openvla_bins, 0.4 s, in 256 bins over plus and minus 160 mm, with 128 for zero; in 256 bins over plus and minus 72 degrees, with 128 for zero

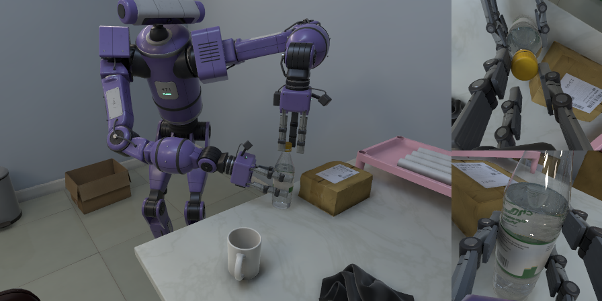R 186 94 960, 96 26 -14, -24 40 -89, 56. L 196 -22 904, 0 91 41, 27 -40 88, 29. Camera 569, 0 -91 -41

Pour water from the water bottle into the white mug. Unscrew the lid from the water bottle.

128 128 128 128 128 128 104 128 125 134 128 76 105 42
